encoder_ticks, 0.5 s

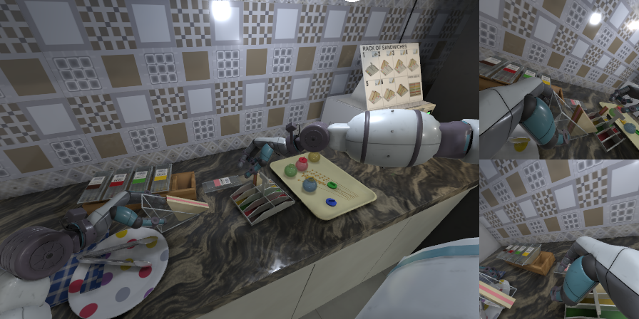R joints 72 93 -65 120 99 -24 46, 606 -366 187, 10 73 -68, 98 -18 -5, 22, tips 21 29 153, 22 88 155, 9 54 93. L joints 45 26 -29 119 57 -61 54, 621 -67 147, -18 -82 -55, -98 21 1, 51, tips 22 -21 153, 30 -93 155, 6 -93 154. Torso joints 500. Base. Head -34 35. Camera 175 -50 596, 68 -46 -57, -56 -83 0
2872,3101,1306,3410,3178,1779,2571,22,21,29,153,22,88,155,9,54,93,2557,2342,1720,3403,2692,1351,2666,51,22,-21,153,30,-93,155,6,-93,154,500,0,0,2048,1658,2444

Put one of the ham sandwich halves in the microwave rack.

2832,3028,1322,3539,2678,1774,3115,22,21,29,153,22,88,155,9,54,92,2557,2342,1720,3403,2692,1351,2666,37,26,-60,142,30,-67,149,6,-79,151,500,0,0,2048,1658,2444
